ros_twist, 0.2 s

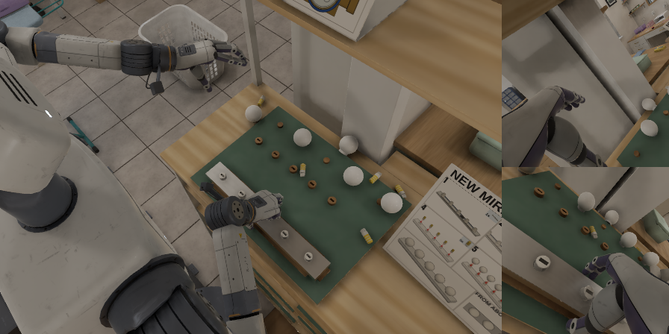R 370 7 40, 0 -1 -100, 100 1 0, 75, tips 15 2 124, 23 92 126, 6 91 125, -10 40 65, -21 39 59. L 505 258 304, 45 -23 -86, -77 38 -51, 96, tips 15 12 123, 21 -106 124, 4 -106 125, -13 -107 122, -28 -104 102. Base. Camera 135 -373 1022, 27 45 -85, 74 -67 -12

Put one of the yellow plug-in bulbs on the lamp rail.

right_twist: {linear: {x: 0.000, y: 0.000, z: 0.047}, angular: {x: 0.00, y: 0.00, z: 0.00}}
right_gripper: {position: 0.075}
right_thumb: {thumb_x: 0.000, thumb_y: 0.000, thumb_z: 0.000}
right_index: {index_x: 0.000, index_y: 0.000, index_z: 0.000}
right_middle: {middle_x: 0.000, middle_y: 0.000, middle_z: 0.000}
right_ring: {ring_x: 0.000, ring_y: 0.000, ring_z: 0.000}
right_little: {little_x: 0.000, little_y: 0.000, little_z: 0.000}
left_twist: {linear: {x: 0.000, y: 0.000, z: 0.000}, angular: {x: 0.00, y: 0.00, z: 0.00}}
left_gripper: {position: 0.096}
left_thumb: {thumb_x: 0.000, thumb_y: 0.000, thumb_z: 0.000}
left_index: {index_x: 0.000, index_y: 0.000, index_z: 0.000}
left_middle: {middle_x: 0.000, middle_y: 0.000, middle_z: 0.000}
left_ring: {ring_x: 0.000, ring_y: 0.000, ring_z: 0.000}
left_little: {little_x: 0.000, little_y: 0.000, little_z: 0.000}
cmd_vel: {linear: {x: 0.000, y: 0.000}, angular: {z: 0.00}}
